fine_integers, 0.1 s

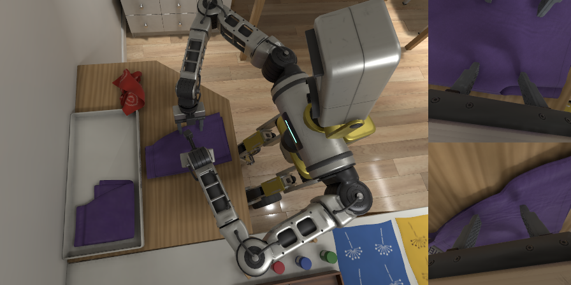R 360 -192 834, 4 28 -96, -99 14 0, 70. L 378 -78 834, -4 -29 -95, -99 15 0, 70. Base. Camera 457 139 1688, -18 -28 -94, -94 34 8
36037,-19172,83391,-19072,21991,2810,7000,37788,-7802,83414,18938,-21947,2872,6996,0,0,0

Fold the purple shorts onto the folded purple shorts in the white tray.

36079,-19056,82439,-19066,21990,2811,7000,37699,-7857,82469,18937,-21951,2868,6996,22,0,3
